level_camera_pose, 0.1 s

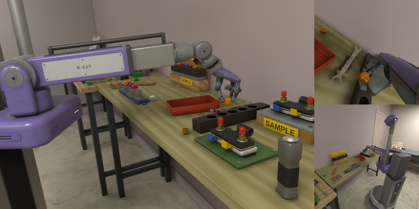R 252 300 996, 0 100 0, 97 0 24, 23, tips 15 28 121, 24 65 122, 6 66 123, -8 28 65, -17 31 57. Base. Camera 387, -2 29 96, 100 8 0
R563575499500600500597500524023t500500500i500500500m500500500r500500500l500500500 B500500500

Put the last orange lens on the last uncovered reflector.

R557575512500600500597500525008t502520493i499491498m500488495r500500499l501500502
